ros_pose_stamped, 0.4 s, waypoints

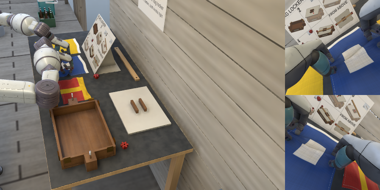R 705 119 11, 2 -1 -100, 100 -2 2, 10, tips 22 40 153, 22 86 156, 9 55 93. L 718 302 10, 1 0 -100, -100 2 -1, 9, tips 21 -35 152, 24 -75 153, 9 -55 91. Base. Camera 551 -1469 1050, 33 71 -62, 93 -37 7
right_pose: {position: {x: 0.7045, y: 0.1189, z: 0.0115}, orientation: {x: 0.714, y: 0.700, z: 0.004, w: 0.008}}
right_gripper: {position: 0.0100}
right_thumb: {thumb_x: 0.0215, thumb_y: 0.0401, thumb_z: 0.1534}
right_index: {index_x: 0.0222, index_y: 0.0863, index_z: 0.1563}
right_middle: {middle_x: 0.0088, middle_y: 0.0546, middle_z: 0.0932}
left_pose: {position: {x: 0.7179, y: 0.3016, z: 0.0098}, orientation: {x: -0.701, y: 0.714, z: -0.005, w: 0.005}}
left_gripper: {position: 0.0092}
left_thumb: {thumb_x: 0.0215, thumb_y: -0.0349, thumb_z: 0.1520}
left_index: {index_x: 0.0240, index_y: -0.0745, index_z: 0.1534}
left_middle: {middle_x: 0.0086, middle_y: -0.0546, middle_z: 0.0913}
base: {forward: 0.0000, left: 0.0000, turn_left: 0.000}

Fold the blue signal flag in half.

right_pose: {position: {x: 0.7022, y: 0.1195, z: 0.0069}, orientation: {x: 0.714, y: 0.701, z: -0.002, w: 0.004}}
right_gripper: {position: 0.0000}
right_thumb: {thumb_x: 0.0245, thumb_y: 0.0672, thumb_z: 0.1421}
right_index: {index_x: 0.0286, index_y: 0.0463, index_z: 0.1424}
right_middle: {middle_x: 0.0088, middle_y: 0.0536, middle_z: 0.0892}
left_pose: {position: {x: 0.7168, y: 0.3020, z: 0.0055}, orientation: {x: -0.700, y: 0.714, z: 0.000, w: 0.002}}
left_gripper: {position: 0.0000}
left_thumb: {thumb_x: 0.0244, thumb_y: -0.0627, thumb_z: 0.1437}
left_index: {index_x: 0.0288, index_y: -0.0502, index_z: 0.1437}
left_middle: {middle_x: 0.0086, middle_y: -0.0540, middle_z: 0.0846}
base: {forward: -0.0003, left: 0.0000, turn_left: 0.000}
